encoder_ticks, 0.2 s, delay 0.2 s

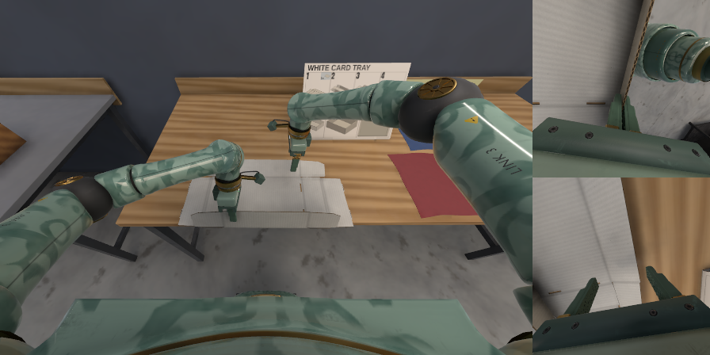R joints 97 7 -126 56 134 -71 -28, 580 -97 72, -1 2 -100, 100 -1 -1, 84. L joints 62 27 -78 99 119 -120 20, 361 102 49, -34 1 -94, -94 1 34, 2. Torso joints 344. Base. Head 0 54. Camera 137 0 570, 58 0 -81, 0 -100 0
3154,2129,611,2683,3576,1236,1732,84,2748,2358,1161,3173,3397,678,2278,2,344,0,0,2048,2049,2666

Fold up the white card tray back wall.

3100,2131,653,2651,3523,1231,1731,84,2747,2357,1162,3169,3397,678,2275,0,345,0,0,2048,2049,2666
